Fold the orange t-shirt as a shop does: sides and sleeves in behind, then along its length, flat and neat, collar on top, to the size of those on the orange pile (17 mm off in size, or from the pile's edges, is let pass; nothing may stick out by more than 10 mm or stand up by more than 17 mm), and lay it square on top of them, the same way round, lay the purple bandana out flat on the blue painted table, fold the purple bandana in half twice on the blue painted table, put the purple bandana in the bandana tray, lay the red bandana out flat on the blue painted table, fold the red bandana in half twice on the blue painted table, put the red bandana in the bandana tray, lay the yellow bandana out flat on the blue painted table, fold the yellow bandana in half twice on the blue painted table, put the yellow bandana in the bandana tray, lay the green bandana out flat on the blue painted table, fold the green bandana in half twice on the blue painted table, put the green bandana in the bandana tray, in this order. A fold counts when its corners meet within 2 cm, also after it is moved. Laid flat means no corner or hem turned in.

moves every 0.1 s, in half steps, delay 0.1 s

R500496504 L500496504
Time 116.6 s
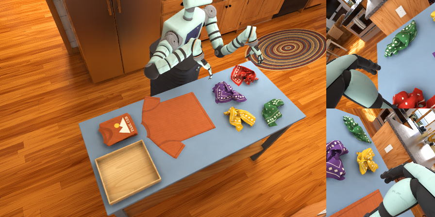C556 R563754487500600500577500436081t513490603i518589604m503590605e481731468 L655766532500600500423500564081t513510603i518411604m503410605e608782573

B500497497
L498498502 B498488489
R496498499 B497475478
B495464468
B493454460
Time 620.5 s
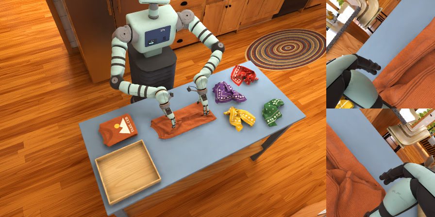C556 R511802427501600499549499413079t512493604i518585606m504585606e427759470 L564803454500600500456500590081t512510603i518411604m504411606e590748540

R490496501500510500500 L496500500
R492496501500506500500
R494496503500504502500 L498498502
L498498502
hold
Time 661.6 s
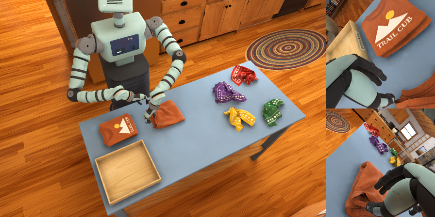C556 R468793455526597504595474517026t512520604i518558605m503559605e363770453 L482794426525596510573475563026t512480605i517441605m503441605e522733499

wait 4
L500498502
hold
hold
hold
R498496502500500502500t500496500i500504500m500504500 L503496506500502500500t501505500i500495500m500495500
R494494503 L505494507498506502500t501510500i500490500m500489500
R490492501500498502500 L509494511499510504500t500516500i500485500m500485500
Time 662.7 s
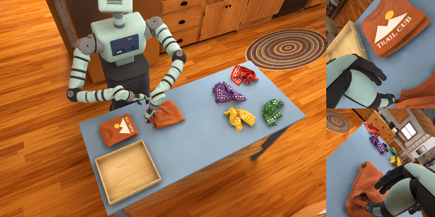C556 R467792455525597504595474517029t512519604i518560605m503560605e363770453 L482794426525596510574475562030t513482605i517439605m503439605e522733499

R484492500499498504500 L514494514500516504500i500487500m500487500
R480490500499500504500 L518492516501520506500t500509500
R476486499499500504500 L519492520499522508500
R471486498499498506500 L521492522499524508500
R469484498499498508500 L525492523501526510500
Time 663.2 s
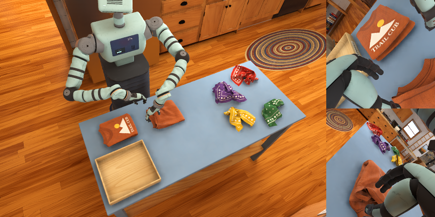C556 R461790454522598504596478518033t512516604i518562605m503563605e359767452 L486793430520598505585480548059t513497605i518425606m503425605e527736502

R467484496499498508500 L525492523501528510500
R465484496499498508500 L525494523501528510500
R463482497499498508500 L523494523501528510500
R461480495497498508500 L521494524499528510500
R461482495497498508500e476478499 L519494522499526508500
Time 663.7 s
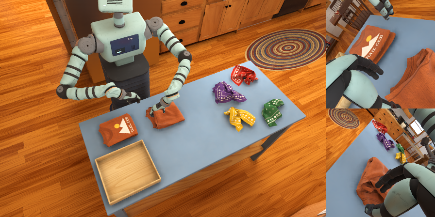C556 R451786452514599503597485520033t512516604i518562605m503563605e352759450 L492792435512599501597488523060t513497605i518424606m503425605e532739506

R461482495499498508500 L519496520501524508500t500504500i500496500m500496500
R463482497499498508500 L516498518501524506500t500509500i500491500m500491500
R463482497499498508500 L512500517500524504500t500513498i500489499m500486500
R465484496499498508500 L512502519502524502500t500510498m500489500
R468486498499498508500 L512504519502526502500i500495499e491498493
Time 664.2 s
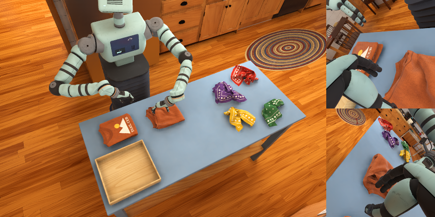C556 R441782451507600501597493522033t512516604i518562605m503563605e345752450 L497792440506600499600494499080t513507604i518415605m503414605e533742508

R471486498499498508500 L510506519500528504500e491500493
R475486497499498506500 L510508519500528504500
R480488499499498504500 L512512519500526502500
R482490500499500504500 L510512519500524502500
R488492499500500504500 L510512519502522502500
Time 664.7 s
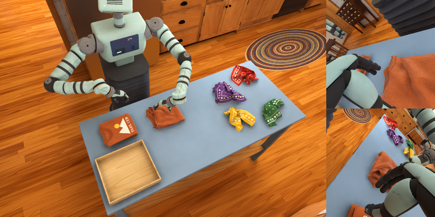C556 R433779449501600500597499524033t512516604i518562605m503563605e340746451 L500795444503600499596497474081t513511603i518411604m503410605e531743507

R494494501 L508514517502522502500
L508514513500518502500
R498498502 L505514511500514502500
L503514510500510500500
L503514508500506500500
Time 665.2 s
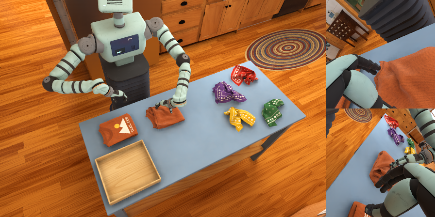C556 R432779449500600501597500524033t512516604i518562605m503563605e338744452 L502800447500600500590500457081t513511603i518411604m503410605e529745506

L503516506500504500500
L500520504
L500522502
L500524502
L500522504
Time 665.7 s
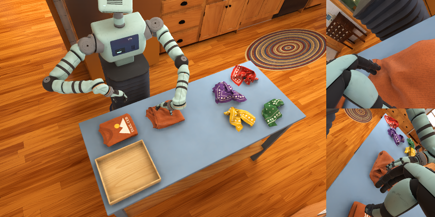C556 R432779449500600501597500524033t512516604i518562605m503563605e338744452 L502806448500600500589500455081t513511603i518411604m503410605e527748505

L500520504
L500516504
L498510502
hold
hold
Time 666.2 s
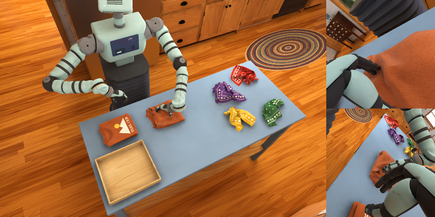C556 R432779449500600501597500524033t512516604i518562605m503563605e338744452 L502811448500600500589500455081t513511603i518411604m503410605e525751505

hold
L502498504
hold
L500500504
hold
L499500504
hold
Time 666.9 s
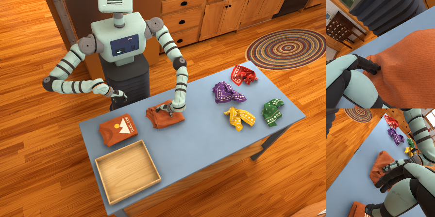C556 R432779449500600501597500524033t512516604i518562605m503563605e338744452 L502811448500600500589500455081t513511603i518411604m503410605e525751505

L500500502
hold
L500500504
hold
hold
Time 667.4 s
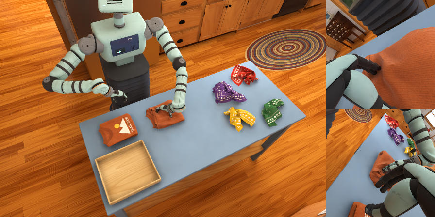C556 R432779449500600501597500524033t512516604i518562605m503563605e338744452 L502812448500600500589500455081t513511603i518411604m503410605e524752505

L500498502
L500500502
hold
hold
L500500504
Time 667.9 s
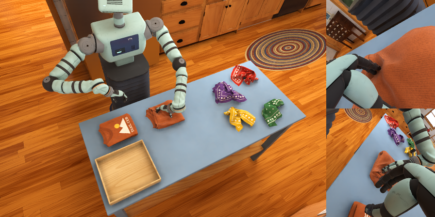C556 R432779449500600501597500524033t512516604i518562605m503563605e338744452 L502813448500600500589500455081t513511603i518411604m503410605e524752505

hold
L500500504
hold
L499500504
hold
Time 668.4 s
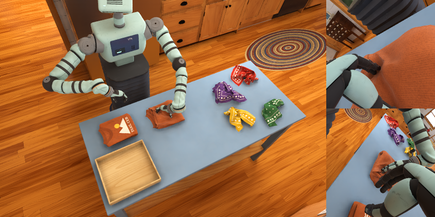C556 R432779449500600501597500524033t512516604i518562605m503563605e338744452 L502813448500600500589500455081t513511603i518411604m503410605e524752505

hold
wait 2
L500500502
Lm501501500
L500498504
L500498504
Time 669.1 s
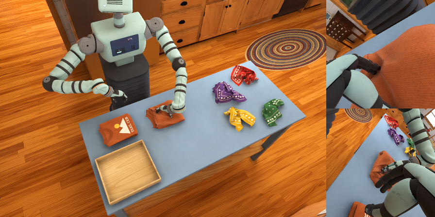C556 R432779449500600501597500524033t512516604i518562605m503563605e338744452 L502814448500600500589500455081t513511603i518411604m504410605e523753505

L500500504
hold
L500500504
hold
L500500502
Lm499500500
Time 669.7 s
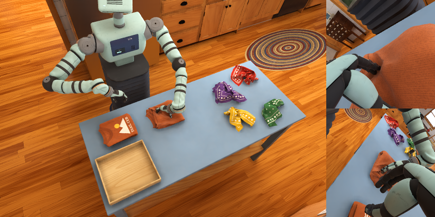C556 R432779449500600501597500524033t512516604i518562605m503563605e338744452 L502814448500600500590500455081t513511603i518411604m504411605e523753505

L500500504t500499500i500499500
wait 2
L500502504
Lt500498500
Lt501498500
Lt501497500m500500501
Lt501496501
Li501499500
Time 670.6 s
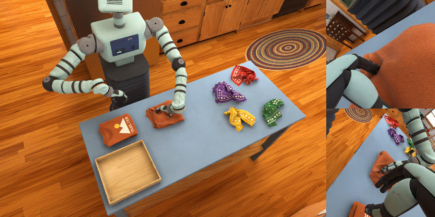C556 R432779449500600501597500524033t512516604i518562605m503563605e338744452 L502814448500600500589500455081t513507603i518411604m503410605e523753505

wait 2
L500502502500498498500
L500502502500494498500
L500500504500488498500
L499502504500480500500t500499500
L498502502498472500500
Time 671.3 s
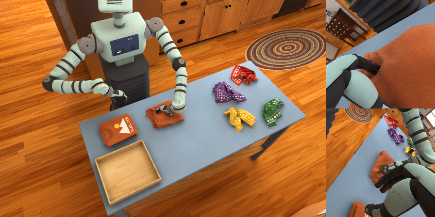C556 R432779449500600501597500524033t512516604i518562605m503563605e338744452 L502814448500600500591500460081t514506604i518410604m504410605e524753506

L500502502498468498500
L498502502500466498500i499500500m499501500
L498502502500466500500
L498502502500468500500m499502500
L500502502500472498500
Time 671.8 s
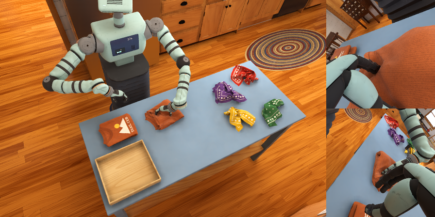C556 R432779449500600501597500524033t512516604i518562605m503563605e338744452 L501815448500600500599500487081t513506603i518410604m504409605e532755512

L500502502500474498500i500501500
L498502502500472500500m498502501
L498502502500472500500m498503501
L500502502500474498500t501499500
L500502502500474498500
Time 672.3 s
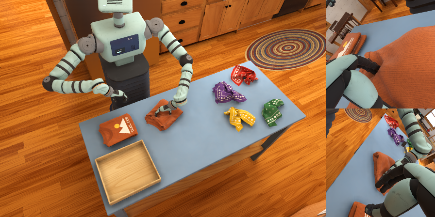C556 R432779449500600501597500524033t512516604i518562605m503563605e338744452 L501815448500600500599500512081t513506603i518411604m504410605e537756518

L500502502500472500500
L500502502500472500500i500501500m498502501
L498502502500474498500
L500502502500474498500
L500502502500472500500t502500500i500501500
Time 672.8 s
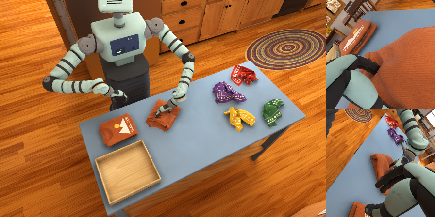C556 R432779449500600501597500524033t512516604i518562605m503563605e338744452 L500815448500600500593500536081t513506603i518411604m503410605e541757523

L500502502502472500500
L500502502502474498500i500503501
L498502502500474498500i500505501m499502501
L498504502500474500500i500506502
L500504502502472500500i500507502
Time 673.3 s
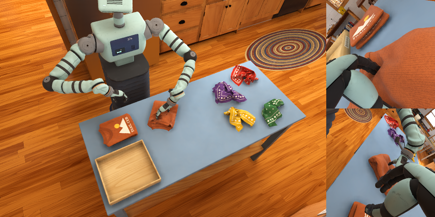C556 R432779449500600501597500524033t512516604i518562605m503563605e338744452 L500814448500600499582500558081t514506603i518413604m503411605e544756527

L500502502502470498500i500506502
L500504502502468498500i500506502
L500504502500466500500i500506501
L500502502500468500500t500499501m499500501
L500504502502470498500m499499500
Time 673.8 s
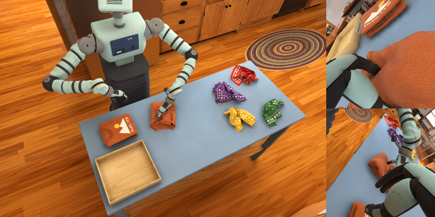C556 R432779449500600501597500524033t512516604i518562605m503563605e339744452 L499814448500600499563501578078t514506603i517418606m504412606e546755529

L500504502502472498500
L500502502502480500500t500499500m498498500
L502502502502488500500t501500499i500504501m498498500
hold
Lt501500500m498497500
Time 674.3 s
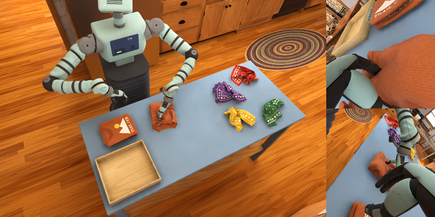C556 R432779449500600501597500524033t512516604i518562605m503563605e339744452 L499814448500600499546501589077t513505604i517420606m504412606e546756530

Li500503500
Lm498497499
L500504504502498500500i500502500m498497499
hold
L502502502t501500500
Li500503501
Lm499497500
Li500505501
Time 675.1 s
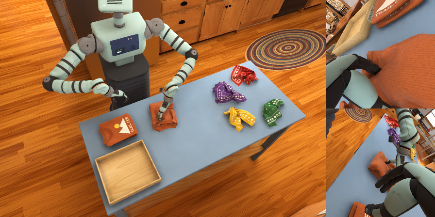C556 R432779449500600500597500524033t512516604i518562605m503563605e339744452 L499814448500600499545501589077t513505603i517420606m503411605e546756531

Li500504501
hold
Li500503500
Li500502500
hold
Lt501500500
hold
Li501502500
Lt502500500
hold
hold
Lt501500500i500503501m499498499
hold
Li500504501
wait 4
Lm500498501
Lt500500499
Lt500500499i499503501
Li499503500m499499500
hold
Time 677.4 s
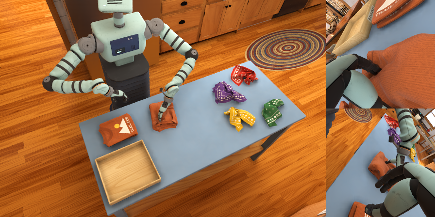C556 R432779449500600500597500524033t512516604i518562605m503563605e338744452 L499814448500600499545501589078t514506603i518420606m504410606e546756531

Lt500500501i500502500
hold
Li500503501
hold
Li500502501
Lt501500500i500502500
Li500501500
hold
Li499500500
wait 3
Li501500500
hold
hold
L500504502m500500499
hold
L500504502
Lt501500499
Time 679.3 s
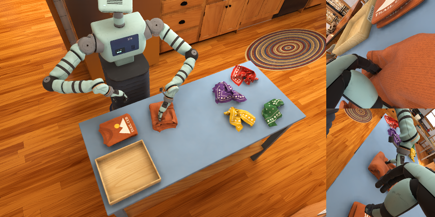C556 R432779449500600500597500524033t512516604i518562605m503563605e339744452 L499815448500600499545501590078t513506603i518420606m503410604e546756531

L500506502504498500500i500499500m500500501
L500506502504494500500t502500500
L500504502502490500500m500501501
L500504502502482498500i499499499
L500506502504474498500
L500506502502468500500
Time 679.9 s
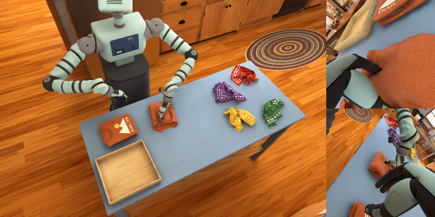C556 R432779449500600500597500524033t512516604i518562605m503563605e339744452 L499815448500600500537500593079t514506603i518419606m504409605e546757531

L499506504502464500500i499500500m499502501
L500506504502464498500i499501501
L500504502502464498500i499502501
L500506502504466500500i499504501m499503502
L500506504504468500500i499503500
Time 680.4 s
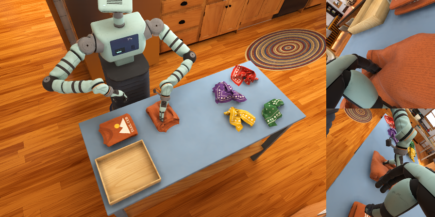C556 R432779449500600500597500524033t512516604i518562605m503563605e339744452 L498815448500600499507501600079t514506603i517418606m504409605e544762531

L502506504502470500500m498504501
L502506504502470500500
L502506504504470500500
L500506504504470500500
L500506504502470500500i500502501
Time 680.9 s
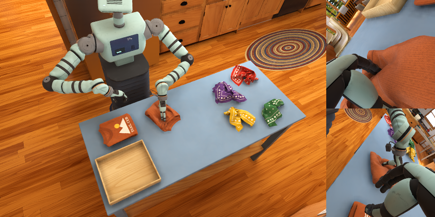C556 R432779449500600501597500524033t512516604i518562605m503563605e339744452 L498815448500600500480501598078t514506603i517420606m503410605e540766529

L499506504502470500500
L500506504504470500500i500503501
L500506504504470500500
L500506504502470502500
L500506504502470502500i500502500
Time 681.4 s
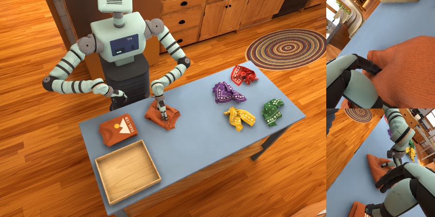C556 R432779449500600500597500524033t512516604i518562605m503563605e339744452 L497815448501600500454501589077t515506603i517421606m503411605e534771527

L500506504504470501500i500501500
L500506504502470502500m499502501
L500506504502470500500
L500506504502470500500
L500506504502470502500i500501500
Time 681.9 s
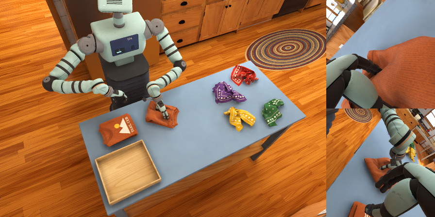C556 R432779449500600501597500524033t512516604i518562605m503563605e339744452 L497815448501600500432501573077t515506603i517421606m503411605e527775524

L499506506502468502500
L499506506502464502500
L499506504502462502500
L499506504502464502500
L499506504502466502500i500502501
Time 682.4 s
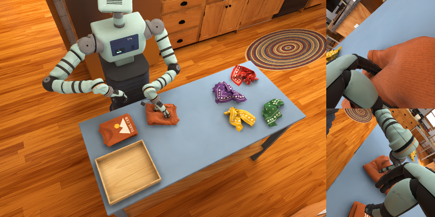C556 R432779449500600501597500524033t512516604i518562605m503563605e339744451 L496815448501600500415501552078t515506603i517420606m504410606e517781522

L500506504502474502500m499502500
L501506506502482502500
L501506506500488502500i500501500
hold
Li500500499
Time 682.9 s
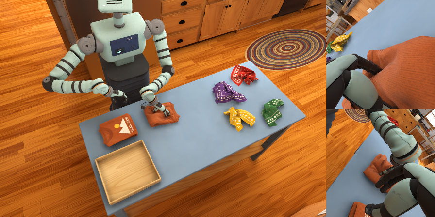C556 R431779449500600501597500524033t512516604i518562605m503563605e339744451 L496815448502600500405501531078t515506603i518420607m504410605e508784520

Li500499500
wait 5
Li500499499
hold
Li500498499m498501501
Li500499500
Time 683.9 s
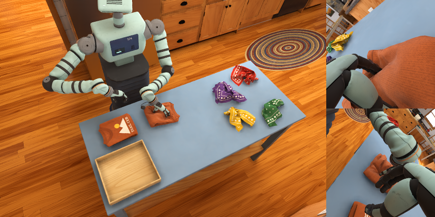C556 R432779449500600501597500524033t512516604i518562605m503563605e339744451 L496815448502600500404502529079t515506603i518419606m503410605e507784520

hold
hold
Li500501500m499502501
hold
Li500501500
Li500502501
Li500503501
hold
Li500502500
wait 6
Li499503501
Lm498502500
Li499504501
hold
Li500503500
Li500502500m499501500
hold
hold
Li501502501
Li501503501m500501501
Li501502500
hold
hold
Li500503501m499501501
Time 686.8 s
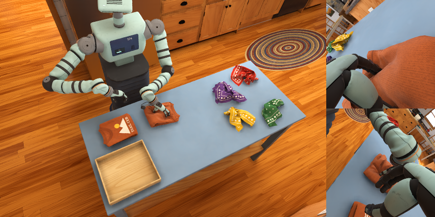C556 R432779449500600501597500524033t512516604i518562605m503563605e339744451 L496815448502600500404502529078t515506603i518420606m504411605e507784520

Li500502501
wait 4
L500504502502502504500
L500504502502506504500i500501500
L500506504500510504500
L500506504501514506500
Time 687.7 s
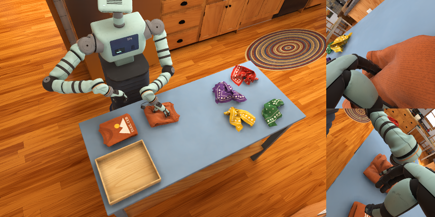C556 R432779449500600500597500524033t512516604i518562605m503563605e339744451 L496815448502600501405502532078t515506603i517420606m503411605e508784520

L500506502501516506500i500501500
L500506502501518506500i501501500m501500500
L500506502501518506500e531486504
L500506502501516506500
L500506502502512504500t499500500i501502501
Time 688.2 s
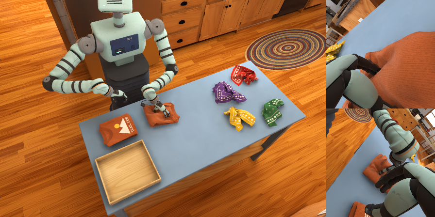C556 R432779449500600500597500524033t512516604i518562605m503563605e339744452 L496815448500600500411500546079t516506603i517419606m502410605e514782522

L500504502502508504500i501503501m502501501
Li502503501
Lm503501501
hold
L500506502500502504500i501502500
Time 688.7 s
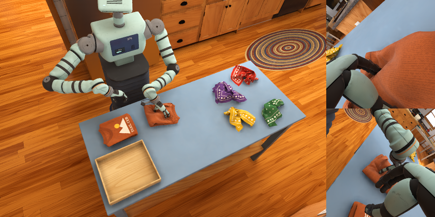C556 R432779449500600501597500524033t512516604i518562605m503563605e339744452 L496815448500600500413500550078t515506603i518419606m503410605e517781522

Lt499500500
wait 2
Lt499500500i501503501m501500501
L498504502
L498498502502502504500i500503501
L500490502502504504500
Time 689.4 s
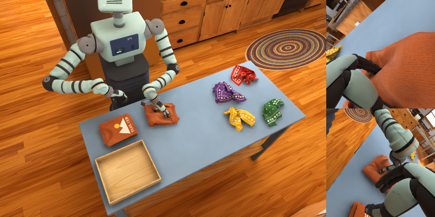C556 R432779449500600500597500524033t512516604i518562605m503563605e339744452 L496814448500600500413500550079t515506603i518419606m504410606e517781522

L500476500500506504500t498502500m501501500
L500464502500508504500t499503501
R500496504 L500460504500508502500t499503500i500495499m500500499e511488495
L502460502500506500500t499503500i500491498m499500499
L500468502500506500500i500490498
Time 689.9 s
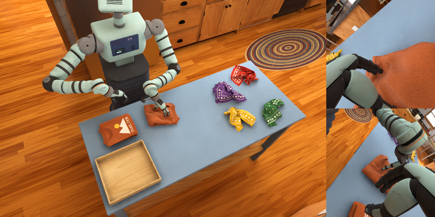C556 R432779449500600501597500524033t512516604i518562605m503563605e338744452 L496807448499600501416499555081t513509604i518419606m505411606e518780522

L500476502
hold
Lm500499500
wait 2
R502498504t500495500i500505500m500505500 L500496504500502502500t500495501i500505500m500507500
R505498505t500494500i500506500m500506500 L500494504500506502500t500489501i500511500m500512500
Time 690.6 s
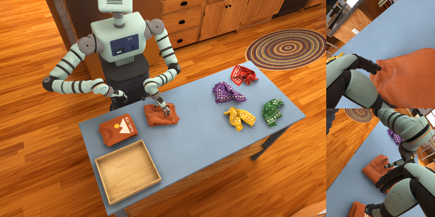C556 R432779449500600501597500524033t512516604i518562605m503563605e338744452 L496803448499600501418498557081t512511603i518413605m504410605e518779521

R509498507 L504490503500510500500t500492501i500511500m500513500
R513500506498500502500 L506488503498512498500t500494500m500505500
R517500508 L507488505498516500500t500495500i500500499m500504500
R519500510 L509486505500520500500i500500501
R522502511500502500500 L511482505500524500500t500489501i500506501m500505500
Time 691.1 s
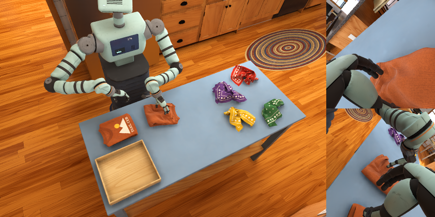C556 R434779450499600500597501524045t512511604i518568605m503568606e341745450 L497801448498600501424498565064t513500604i518425605m504422605e523777522

R524502513 L511482505500526500500t500497500i500502500m500501500
R528504515498502502500 L511482507500528500500t500493500i500505499m500502500
R532504514 L511480507498530500500t500503499i500497499m500499500
R534504514500500502500 L513480504498532500500
R534504516500502502500 L513482504500532500500i500496500
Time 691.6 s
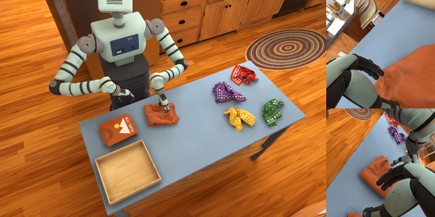C556 R441781453498600500597502522045t512511604i518568605m503568606e349747447 L500797449499600500443499582053t513492605i518428605m504426605e531772526

R536506518498502502500 L511482507500532500500
R538506517 L511482507498534500500
R540506517500502502500 L511484505498534502500
R541506519e550516494 L513486504500532502500
R543506519498502502500e548516494 L513488504500532500500
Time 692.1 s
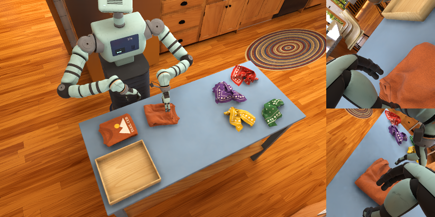C556 R452783457495600500598505521045t512511604i518568605m503568606e360750444 L503793450499600500472500596059t512496604i518425605m504425605e540768531

R543506519498502502500e552512496 L511490505500532500500t500495500i500503500m500503500
R543506521498502502500 L508494503498530500500t500493500i500505500m500505500
R545508521 L508496503498528500500
R545508521498502502500 L508496503498528500500i500505500m500505500
R545506519 L510496503496530502500t500496500i500502500m500501500
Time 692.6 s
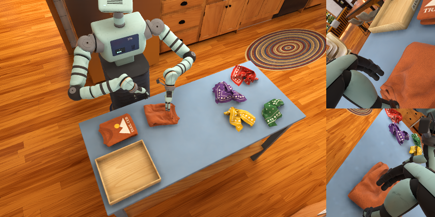C556 R464786462493600499598507519045t512511604i518568605m503568606e374753442 L506792450499600500501500600050t513491604i518429605m504429605e544765536

R545506519498502502500 L510500503496532502500t501490500i500506500m500503500
R545508521 L510500501496534502500t500498500i500501500m500501500
R545508521500502502500 L510500501496534502500t500502500
R543506519500502502500 L510500501497536504500
R543506519 L510500501496536502500
